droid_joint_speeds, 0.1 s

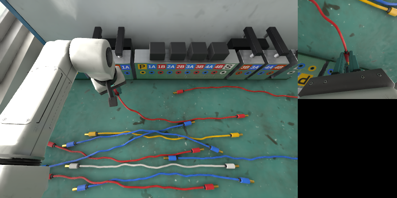R joints -88 78 97 88 -76 -78 -31, 724 328 92, 9 3 -100, -48 88 -2, 15. Torso joints 587. Base. Head 0 67. Camera 500 195 543, 39 0 -92, 0 -100 0

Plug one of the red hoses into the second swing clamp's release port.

[0.09, 0.02, -0.08, -0.38, -0.15, 0.07, 1.02, 1.00, 0.000, 0.000, 0.000, 0.00, 0.00, 0.00]
